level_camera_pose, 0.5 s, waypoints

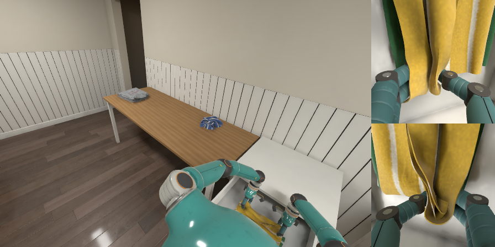R 567 949 417, -21 95 -22, 61 30 74, 1, tips 0 -8 143, 12 8 145, -12 12 146. L 418 950 565, -21 95 -23, -73 -30 -62, 3, tips 0 9 144, 12 -10 145, -12 -11 145. Base. Camera 1666, 2 52 85, 100 -5 0
R642737354479595478561530574001t500500500i500500500m500500500 L605737391479595477427470438003t500500500i500500500m500500500 B500500500

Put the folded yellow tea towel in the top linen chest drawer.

R642738354481596480564528572002t500496501i500504500 L605738392482596480428473436003t500503501i500498501m500498501
